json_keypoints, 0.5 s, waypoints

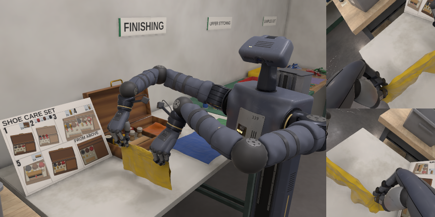R 518 -283 149, -23 3 -97, 91 35 -21, 0, tips 15 40 124, 24 46 124, 6 48 125, -10 43 56, -22 41 51. L 466 -91 147, -17 -14 -97, -97 -16 20, 0, tips 16 -34 123, 23 -46 124, 6 -43 123, -10 -43 56, -21 -41 51. Base. Camera 980 699 680, -52 -79 -33, -84 54 3
{"right": {"points": [545.6, -287.0, 265.3, 508.6, -286.9, 150.7, 526.9, -279.9, 146.6], "thumb": [14.9, 39.6, 124.2], "index": [24.4, 46.4, 124.5], "middle": [6.2, 47.6, 125.0], "ring": [-9.7, 43.4, 55.7], "little": [-21.7, 41.4, 51.0]}, "left": {"points": [487.2, -74.4, 263.9, 456.5, -92.7, 148.9, 475.9, -89.6, 144.9], "thumb": [15.8, -33.7, 122.6], "index": [23.3, -46.2, 124.3], "middle": [5.9, -43.2, 123.5], "ring": [-9.7, -42.6, 55.7], "little": [-21.5, -41.3, 51.0]}, "base": [0.0, 0.0, 0.000]}

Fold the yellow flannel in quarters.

{"right": {"points": [539.7, -289.6, 264.5, 502.3, -289.8, 150.1, 520.5, -282.7, 145.8], "thumb": [20.1, 76.4, 103.5], "index": [16.6, 29.4, 115.7], "middle": [4.2, 30.2, 113.7], "ring": [-10.0, 43.0, 55.7], "little": [-21.3, 41.5, 51.0]}, "left": {"points": [480.6, -75.7, 262.8, 449.7, -93.9, 147.8, 469.0, -90.8, 143.9], "thumb": [19.3, -65.0, 108.1], "index": [17.2, -29.6, 115.1], "middle": [3.5, -29.7, 114.3], "ring": [-9.7, -42.0, 56.0], "little": [-21.1, -41.3, 51.1]}, "base": [0.1, 0.0, 0.001]}
